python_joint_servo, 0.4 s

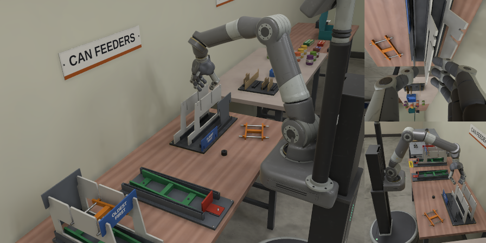R joints 20 19 9 91 -46 71 -25, 626 -225 1094, 13 -37 -92, 99 9 10, 30, tips 0 -28 175, 30 26 178, 0 26 178, -30 26 178. Torso joints 708. Base. Camera -256 1161 1748, 54 -70 -46, -81 -58 -7
arm.servo_j([0.348, 0.331, 0.151, 1.594, -0.796, 1.236, -0.431])
arm.gripper.move(0.030)
arm.move_thumb(0.000, -0.028, 0.175)
arm.move_index(0.030, 0.026, 0.178)
arm.move_middle(0.000, 0.026, 0.178)
arm.move_ring(-0.030, 0.026, 0.178)
torso.move(0.708)
base.move(0.000, 0.000, 0.000)

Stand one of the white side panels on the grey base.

arm.servo_j([0.358, 0.441, 0.114, 1.513, -0.843, 1.170, -0.420])
arm.gripper.move(0.031)
arm.move_thumb(0.000, -0.029, 0.175)
arm.move_index(0.030, 0.025, 0.178)
arm.move_middle(0.000, 0.025, 0.178)
